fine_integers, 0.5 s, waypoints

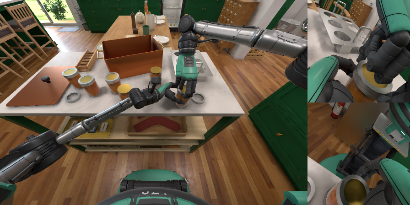R 468 -135 101, -1 1 -100, -100 -1 1, 63, tips 15 6 124, 24 85 125, 6 84 125, -10 41 66, -21 39 59. L 469 -135 52, -15 -89 -43, -99 17 0, 56, tips 15 -11 125, 24 -82 125, 7 -84 125, -10 -43 56, -22 -41 51. Base. Head 0 43. Camera 150 0 416, 61 0 -79, 0 -100 0
46784,-13496,10107,22320,-22080,-211,6334,1478,648,12447,2383,8539,12525,605,8427,12550,-981,4061,6570,-2150,3926,5913,46948,-13536,5205,13732,-16342,8646,5628,1538,-1142,12462,2408,-8151,12532,663,-8389,12496,-1029,-4282,5560,-2186,-4143,5061,0,0,0,15,7517

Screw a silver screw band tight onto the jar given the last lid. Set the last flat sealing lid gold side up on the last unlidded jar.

46863,-13523,10041,15425,-27412,-72,4711,1653,3185,12239,2232,7009,12435,605,7041,12251,-974,4053,5967,-2087,3931,5452,46914,-13513,5243,13718,-16354,8662,4186,1808,-4860,11531,2267,-6232,12229,616,-6560,12093,-1063,-4232,5590,-2145,-4140,5068,-10,-18,0,16,7514
